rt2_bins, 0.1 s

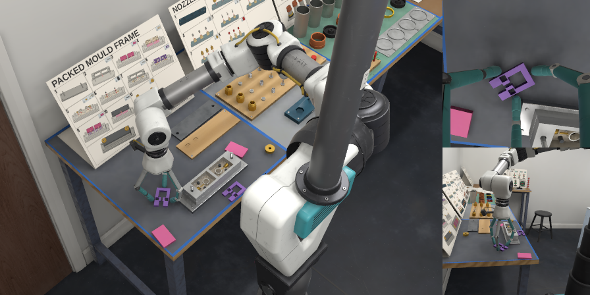R 483 -53 811, 0 -1 -100, -35 -94 1, 54, tips 0 -33 199, 28 17 199, -29 17 199. Base. Camera -283 517 2182, 43 -46 -78, -72 -69 1

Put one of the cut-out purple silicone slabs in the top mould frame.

0 128 128 128 128 128 128 201 128 132 128 124 126 128 132 126 128 128 128 128
